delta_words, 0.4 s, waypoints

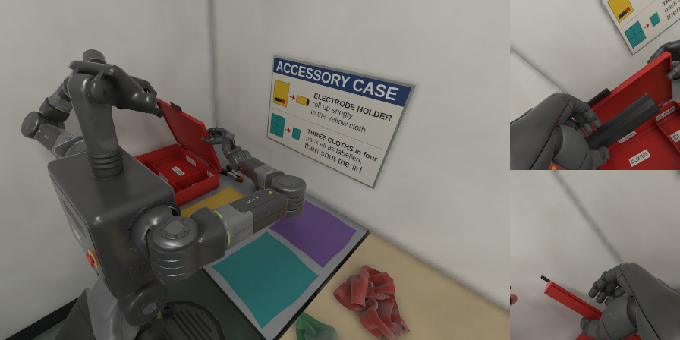R -181 469 956, -93 12 35, 30 -26 92, 30, tips 16 25 125, 21 71 126, 4 70 125, -12 71 122, -27 73 109. L -418 358 984, 15 98 14, -70 21 -68, 27, tips 16 -25 124, 21 -67 125, 4 -67 125, -12 -66 121, -27 -64 109. Base. Camera 1559, 3 55 83, 100 -5 0

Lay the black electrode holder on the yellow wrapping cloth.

R right 33 up 7 away 33 tipnear 10 tipleft 9t499500500i500500500m499500501r500500500l500500500 L up 1 close 15t500471490i499516495m500509497r499503499l500499500 B500500500
